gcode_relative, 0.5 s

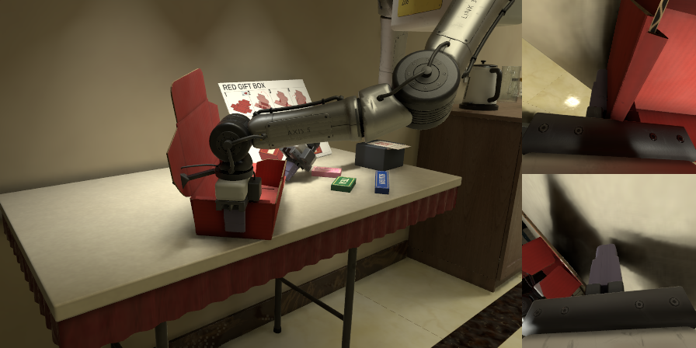R 380 -115 20, 60 33 -73, -64 -35 -68, 0. L 553 255 32, -4 -12 -99, -29 -95 13, 9. Base. Camera 621 1006 338, -15 -95 -27, -99 15 1

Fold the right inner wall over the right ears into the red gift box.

T1 G91 G1 X30.1 Y25.3 Z45.3 A0.2 B0.4 C6.4 S0.0
T2 G91 G1 X-1.2 Y-2.5 Z0.2 A4.0 B-1.4 C0.0 S0.0
